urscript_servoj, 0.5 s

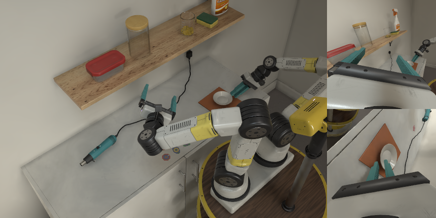R joints -78 -59 -101 121 -30 44 17, 465 -320 47, 35 61 -71, 36 62 70, 20. L joints 34 -17 -18 125 72 90 38, 412 240 458, 69 -72 -10, -68 -59 -43, 110. Camera -388 847 1444, 54 -42 -73, -64 -77 -4
servoj([-1.3638, -1.0221, -1.7664, 2.1042, -0.5186, 0.7645, 0.2892]) # right
rq_move(209) # right
servoj([0.5943, -0.2899, -0.3080, 2.1831, 1.2566, 1.5735, 0.6643]) # left
rq_move(0) # left

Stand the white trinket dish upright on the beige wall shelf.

servoj([-1.4132, -1.0319, -1.8159, 2.1199, -0.5468, 0.7023, 0.3090]) # right
rq_move(255) # right
